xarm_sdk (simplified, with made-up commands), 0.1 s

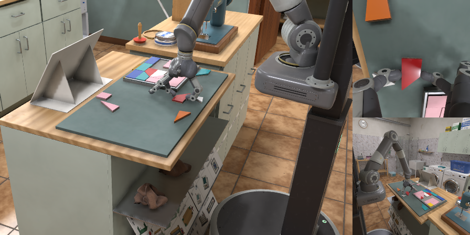R 466 124 22, 4 0 -100, 100 9 4, 43, tips 0 -34 158, 30 119 162, 0 32 160, -30 125 157. Base. Camera -215 1496 756, 40 -78 -48, -88 -48 5
arm.set_servo_cartesian([465.6, 123.7, 21.9, 177.7, 0.0, 95.1])
arm.set_gripper_position(239)
arm.move_thumb(0.0, -34.0, 157.9)
arm.move_index(30.3, 119.1, 162.0)
arm.move_middle(0.0, 32.2, 160.2)
arm.move_ring(-30.3, 124.9, 156.8)
base.move(0.0, 0.0, 0.0)

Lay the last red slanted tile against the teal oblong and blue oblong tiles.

arm.set_servo_cartesian([465.4, 123.7, 21.9, 177.7, 0.0, 95.1])
arm.set_gripper_position(209)
arm.move_thumb(0.0, -29.0, 157.9)
arm.move_index(30.3, 125.1, 157.0)
arm.move_middle(0.0, 28.2, 160.2)
arm.move_ring(-30.3, 124.2, 156.6)
base.move(0.1, 0.0, 0.0)
